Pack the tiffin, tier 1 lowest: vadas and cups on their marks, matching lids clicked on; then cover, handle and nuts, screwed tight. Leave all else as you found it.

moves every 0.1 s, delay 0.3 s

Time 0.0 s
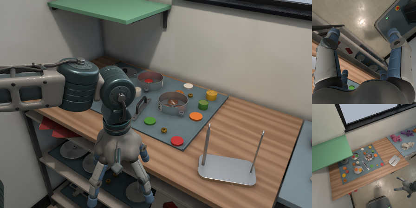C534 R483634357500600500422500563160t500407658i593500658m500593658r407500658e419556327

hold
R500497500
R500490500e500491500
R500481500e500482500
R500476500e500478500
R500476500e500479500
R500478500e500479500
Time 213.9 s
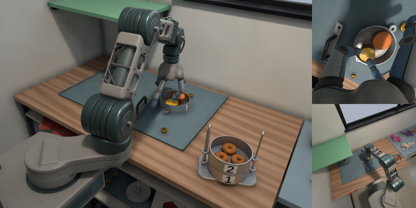C534 R519649486500600500583500445029t500476658i624500638m500524657r376500638e492558425

hold
Rt500499500i500500501m500502501r501500501
Rt500487504i494500505m500514505r506500505
Rt500467506i484500513m500537507r516500513
Rt500452503i475500516m500555502r525500516
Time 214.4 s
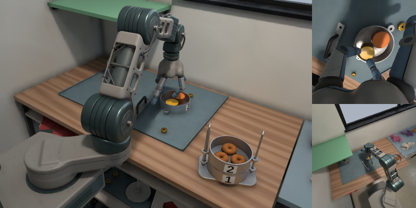C534 R519647486500600500583500445029t500476658i624500638m500524657r376500638e491557425

Rt500447496i475500515m500554496r525500515
Rt500463494m500537494
Rt500481495m500519495r508500504
Ri497500501
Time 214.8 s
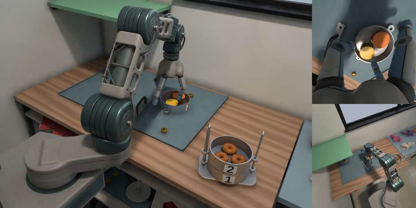C534 R519648486500600500583500445094t500443664i610500649m500556664r390500649e491558425

hold
R500500500500498500500t500505499i495500500m500496499r506500500
R502500501500493500500t500505500i495500500
R504499503500488500500t500504500i495500500
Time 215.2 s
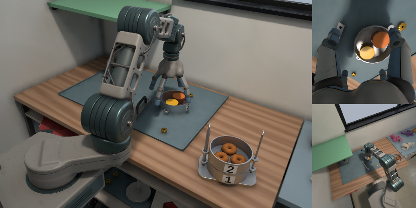C534 R519648486500600500583500445160t500407658i594500658m500592658r406500657e491558425

R506499505500482500500t500504500i496500500m500496500r505500500
R507499506500477500500t500501501i498500501m500498501r502500501
R507500506500474500500t500507502i489500503m500488503r512500503
R508500507500473500500t500501500i498500500m500498500r502500500
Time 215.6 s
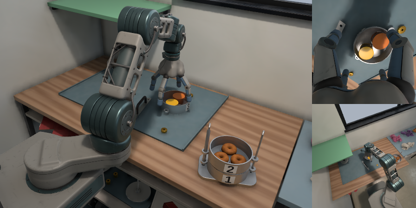C534 R520647487500600500588500453158t500411658i589500658m500588657r412500658e492558425

R508502507500473500500t500509501i487500502m500486502r514500502
R507504506501475500500t500516502i475500503m500475503r525500503
R506506504501480500500t500499499i501500499m500501499r499500499
R505507503500486500500t500491498i512500497m500513497r487500497
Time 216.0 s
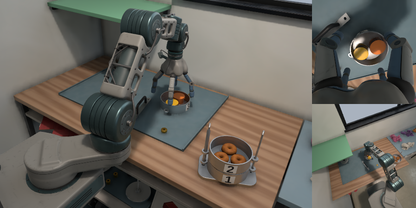C534 R523647489500600500599500488145t500417659i582500659m500581659r419500659e494560428

R503504502500492500500t500489497
hold
hold
hold
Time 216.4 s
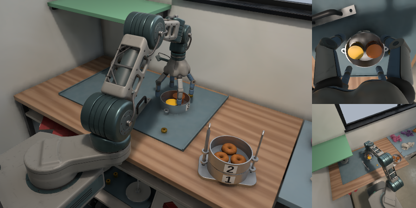C534 R526649491500600500598500519137t500419659i576500660m500576660r425500660e495563430

R499511501
R500521500500500499500
R500523500e502510502
R500518500
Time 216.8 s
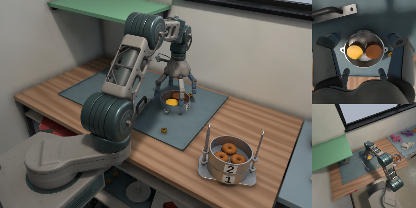C534 R526650491500600500598500521150t500415657i584500658m500584658r416500658e496563430

R500510500
hold
hold
R500500500
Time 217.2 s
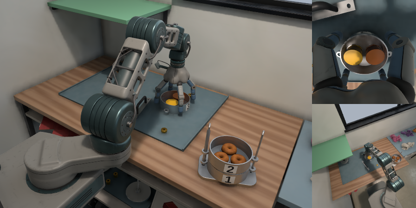C534 R526658491500600500598500521150t500415657i584500658m500584658r416500658e496567431

Rt500507501i495500500m500495500r505500500
Rt500513501i489500500m500489500r511500500
Rt500512500m500489500r511500500
Rt500509499i490500499m500490499r510500499
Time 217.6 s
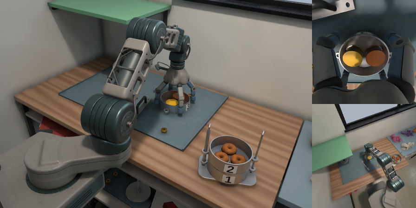C534 R526659491500600500598500521150t500415657i584500658m500584658r416500658e497567431

Rt500502500i494500501m500494501r506500501
Rt500510501i483500501m500482501r518500501
Rt500519501i470500500m500469500r531500500
Rt500521500i468500499m500467499r533500499
Rm500467499
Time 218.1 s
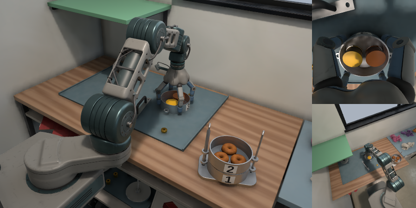C534 R526659491500600500598500521128t500427657i573500658m500574657r426500657e497567432

hold
R500498500
R500490499
R501480497500501500500
R505472488500504500500
R510468479500508501500
R516467468500513501500
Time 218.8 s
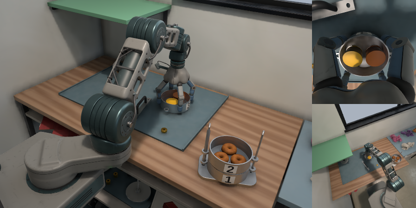C534 R527657491500600500598500521125t500429658i572500658m500572658r428500658e496566431

R519469461499516500500
R520471458499517500500
R520473457499517500500
R521473457499517500500
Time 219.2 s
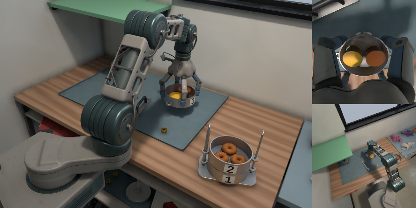C534 R531644481500600500600500507125t500429658i572500658m500572658r428500658e496560422

R521473457499518501500
R520473457499518501500
R521473457499517500500
R521473457499517500500e501494472
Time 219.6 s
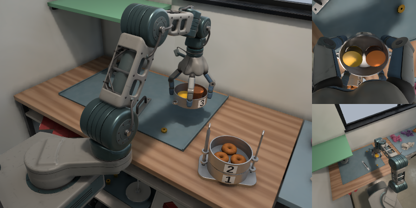C534 R539633462500600499598500481125t500429658i572500658m500572658r428500658e496552408

R521474457499517500500
R521474457499517500500
R520474457499517500500
R520475457499517500500
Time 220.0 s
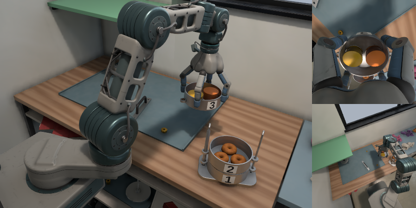C534 R546623446499600499591500459125t500429658i572500658m500572658r428500658e496549396

R520477455500517500500
R519481454500516499500
R517485452500515499500
R514491455500514499500
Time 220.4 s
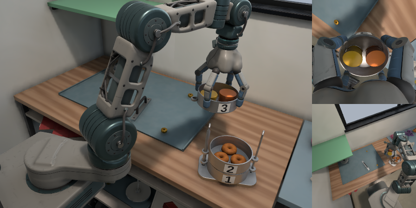C534 R555612426499600498578500437125t500429658i572500658m500572658r428500658e496547387

R513498459501512499500e501500477
R508506470501508499500e501500479
R505511480500505500500e501500487
R502507492e501500495
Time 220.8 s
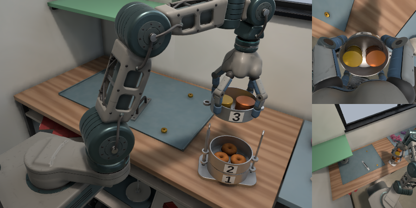C534 R562606404500600499560500420125t500429658i572500658m500572658r428500658e496546378

hold
hold
hold
R500506501
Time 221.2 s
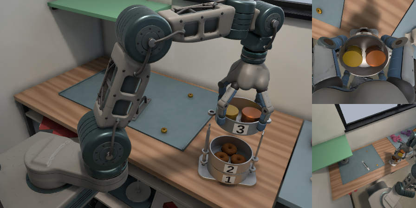C534 R564609397500600500555500416125t500429658i572500658m500572658r428500658e496546372

R500514501
R500517501500501500500
R499516500
R499514500
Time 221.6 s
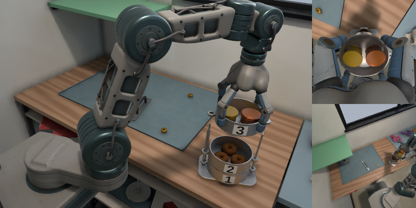C534 R564610397500600500555500416125t500429658i572500658m500572658r428500658e496546372

R500511500
R500506500
hold
hold
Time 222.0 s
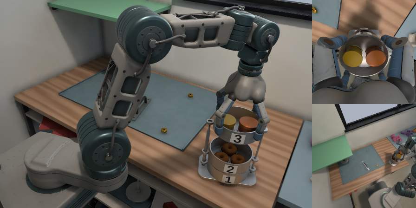C534 R564618397500600499554500416125t500429658i572500658m500572658r428500658e497546372

hold
R500510500
R500522500
R500531500
R499532500i469499499m499467499r532499499
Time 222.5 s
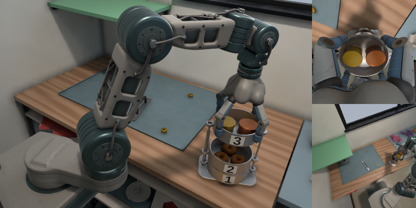C534 R564619397500600500554500416125t500429658i572500658m500572658r428500658e497546372

R499527500i469499499m499467499r532499499
R500519500i469499499m499467499r532499499
R499509500i469499499m499467499r532499499
R499502500i469499499m499467499r532499499
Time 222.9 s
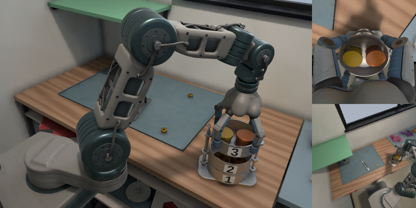C534 R564632397500600499554500416125t500429658i572500658m500572658r428500658e499547373

Ri469499499m499467499r532499499
Ri469499499m499467499r532499499
R500502500t500515500i477499500m499475500r524499500
Rt500505501i492500501m500492501r508500501
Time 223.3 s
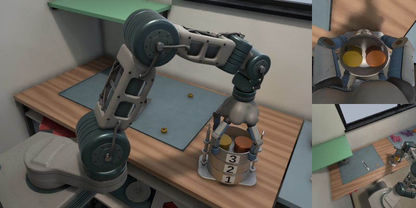C534 R564637397500600499554499416125t500428658i572500658m500573658r428500658e500548373

Rt500499500i501500500m500501500r499500500
Rt500497500i503500500m500503500r497500500
Rt500495500i505500500m500505500r495500500
Rt500492500i508500500m500507500r492500500
Rt500494500i505500500m500505500r495500500
R500499500
R500498500
R500492500i501500499
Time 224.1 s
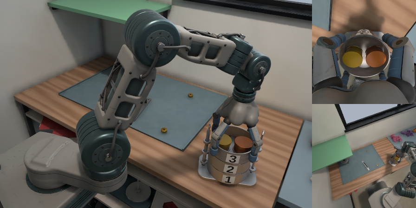C534 R564637397500600499554500416137t500422658i578500658m500578658r422500658e501548373

R500485500
R500479500
R500479500
R500486500
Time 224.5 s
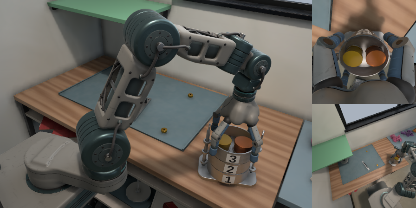C534 R564636397500600500554500416142t500419658i580500658m500581658r420500658e500548373

hold
hold
hold
Rt500505499i494500500m500495499r504500499
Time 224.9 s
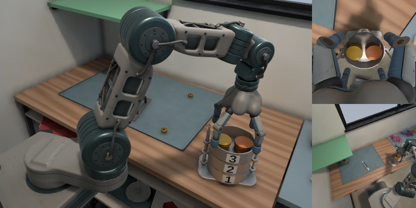C534 R564628397500600500554500416143t500419658i581500657m500581658r420500658e498547373

Rt500511499i488500500m500489499r510500499
Rt500512500i488500500m500489500r511500500
Rt500513500i488500500m500488500r512500500
Rt500513500i488500500m500488500r512500500
Rt500512500i488500500m500488500r511500500
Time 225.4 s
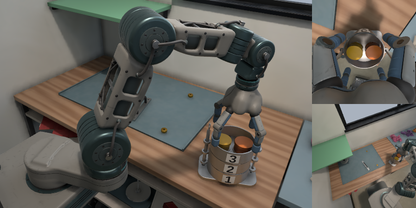C534 R564628397500600500554500416136t500423657i578500657m500578658r422500658e498547373

Rt500512500i488500500m500488500r512500500
Rt500512500i488500500m500488500r512500500
Rt500512500i488500500m500488500r512500500
Rt500512500i488500500m500488500r512500500
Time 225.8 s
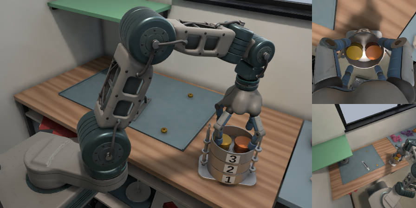C534 R564628397500600500554500416101t500441657i561500657m500561657r438500658e498547373

Rt500512500i488500500m500488500r512500500
Rt500505500i489500500m500488500r512500500
Rt500504500i495500500m500495500r506500500
Rt500501500i499500500r501500500
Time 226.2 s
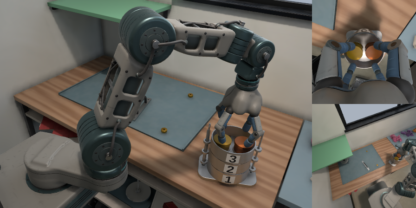C534 R564628397500600500554500416072t500457657i547500658m500547658r452500658e498547373

Rt500507498i492500497m500492497r508500497
Rt500501500i499500500m500499500r502500500
R500499501t500505498i490500497m500490497r511500497
R501493509499498500500t500497501i501500501m500501501r499500501
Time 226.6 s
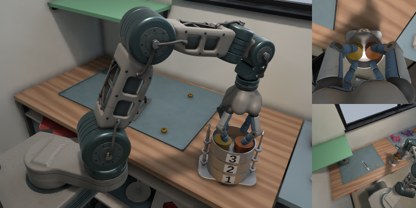C534 R564628397500600500554500416056t500464657i538500658m500538658r462500658e498547373

R502486519498497500500i502500501m500502501
R499482529498497500500
R494482535498498499500
R483485537498501498500e491499518
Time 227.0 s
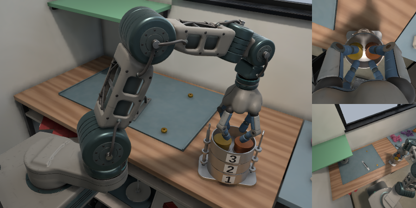C534 R564627398500600499555499416045t500467656i532500656m500532656r469500656e498547374

R471490538498504497500r499500500e483496514
R463495536498505496500e477493510
R459497535499506495500e476492508
R457499535499506495500e477493507
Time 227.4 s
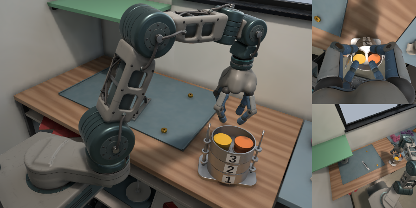C534 R563620410501600497557497418052t500464657i535500657m500535657r465500657e498547382

R457500535499505496500
R457501535500505496500
R457501536500505496500
R457501535501504496500
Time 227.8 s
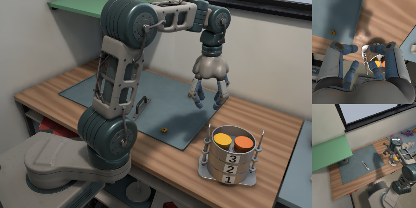C534 R548618426506600494550491414053t500464657i535500657m500536657r464500657e488544386

R458503536501503496500
R459503536501503496500
R458504536501502496500
R458505536502502496500
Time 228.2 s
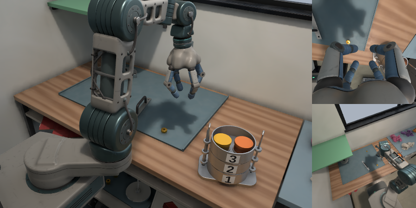C534 R528619444513599493542488410053t500464657i535500657m500536657r464500657e481542391

R459506536503502496500
R461506537503501497500
R461507538504500497500
R462508539505500497500
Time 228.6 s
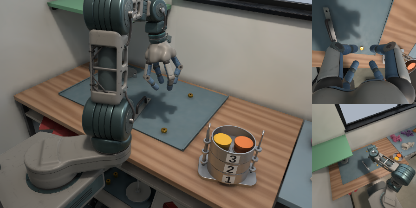C534 R513620458519598494538487408053t500464657i535500657m500536657r464500657e476542399

R463508539506500497500
R465510540507500497500e486509527
R466510541508500497500
R468510542509500497500
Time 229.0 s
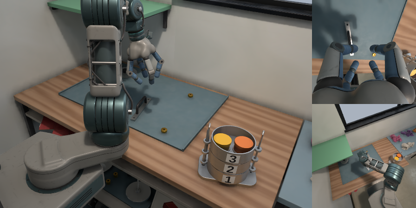C534 R495623477525597499536490407053t500464657i535500657m500536657r464500657e470544411

R469511544510501498500
R472512545512501498500
R476513546513501498500
R478515546514502498500
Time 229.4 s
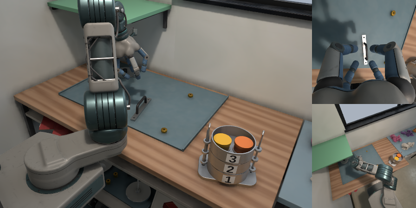C534 R481628495530595509535498406053t500464657i535500657m500536657r464500657e463547423

R480517546515502497500
R483517544514502497500
R486516540513502498500
R490514535511501498500
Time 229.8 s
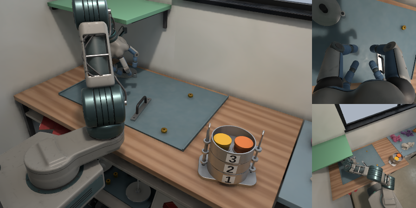C534 R470633516534591524532513406053t500464657i535500657m500536657r464500657e456552435

R494512531510501499500
R496510528508501499500
R497509525506501500500
R497509525505501500500
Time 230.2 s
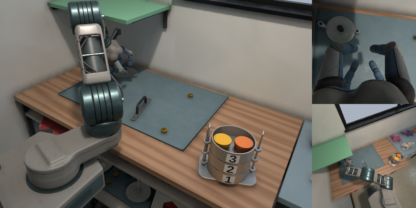C534 R464640534538584538530528409053t500464657i535500657m500536657r464500657e449559445

R498508525505502500500
R499508525504502500500
R499507525504501501500
R499507526504501501500
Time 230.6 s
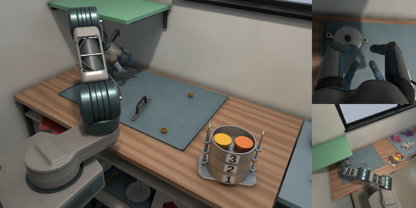C534 R463644544540580545529535411053t500464657i535500657m500536657r464500657e446566453

R499507528503502501500
R499509531502502502500
R499509533501502503500
R501508531499501504500
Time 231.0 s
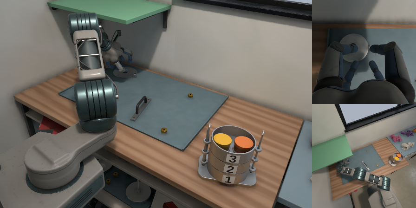C534 R463647557540578548526541413053t500464657i535500657m500536657r464500657e444572461

R502507527497501505500
R502504515497501504500
hold
R501499500
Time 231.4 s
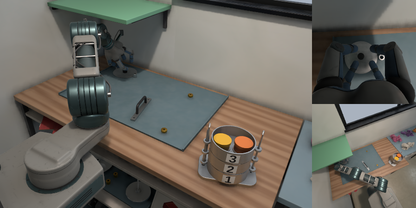C534 R463651570538579547522542412053t500464657i535500657m500536657r464500657e440583472

hold
hold
R500507500
R501514501
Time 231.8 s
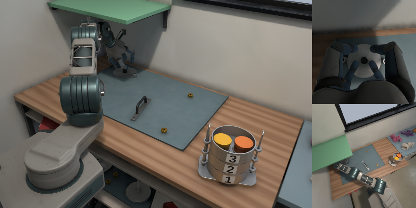C534 R464652574536582545519541411053t500464657i535500657m500536657r464500657e439587476

R501517501
R500514501
R499508499
R500503499
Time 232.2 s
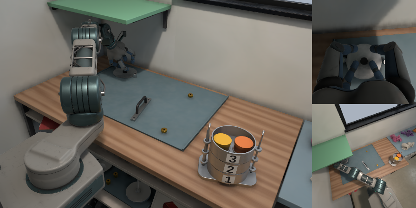C534 R464654574536582545520541411053t500464657i535500657m500536657r464500657e440589476

hold
hold
Rt500505500i495500500m500495500r505500500
Rt500511500i489500500m500489500r511500500
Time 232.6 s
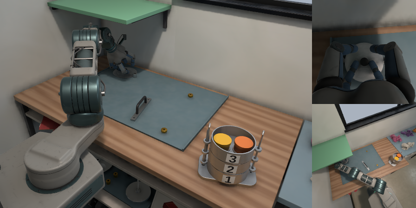C534 R464659574536582545520541411052t500464657i535500657m500535657r465500657e440590477

Rt500512500i488500500m500489500r511500500
Rt500501500i498500500m500499500r501500500
Rt500499499i498500498m500496498r504500498
Rt500502497i494500496m500491495r509500495
Ri492500496m500490495r510500495
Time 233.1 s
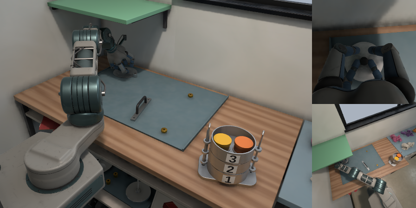C534 R464659574536582545520541411038t500472657i529500657m500529657r471500657e440591477

hold
hold
Ri499500500
hold
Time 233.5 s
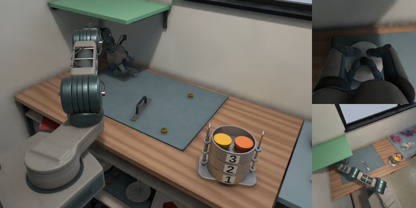C534 R464659574536582545520541411033t500476655i520500654m500527656r473500656e440591477

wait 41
R500500500
hold
hold
hold
hold
hold
R500498500
R500491499
R500484496501500500500
R502482487504501500500e510480484
R505482476507502500500e517472471
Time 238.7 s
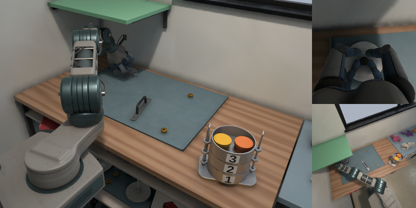C534 R464659574536582545519541411032t500476654i519500653m500527656r473500656e440591477

R510482462507502501500
R513483453506503504500
R516483450505503506500
R518484451503503506500e528471452
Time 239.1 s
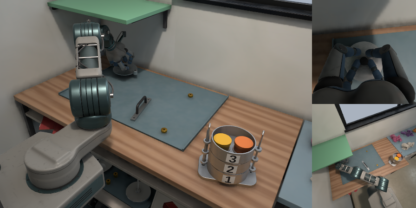C534 R465651567537578550518547414032t500476654i519500653m500527656r473500656e443582470

R519484454502503505500e527487452
R519485456501502505500
R520484456500501505500
R521483455500501505500e521499447
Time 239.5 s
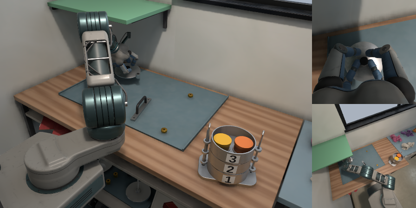C534 R470645549535576555512554417032t500476654i519500653m500527656r473500656e454567449

R524483454500501505500e520496445
R526483453499500504500e518485450
R526484455499498503500e517478453
R527485455498498502500e515479454
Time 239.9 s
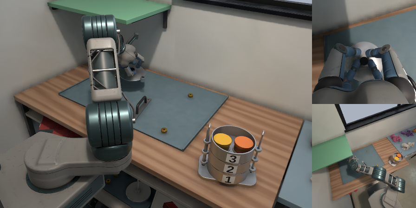C534 R479637527530577556505557418032t500476654i519500653m500527656r473500656e463564427

R529484454499498502500e513482455
R529485456498497502500
R529485456498497501500
R530485456498496500500
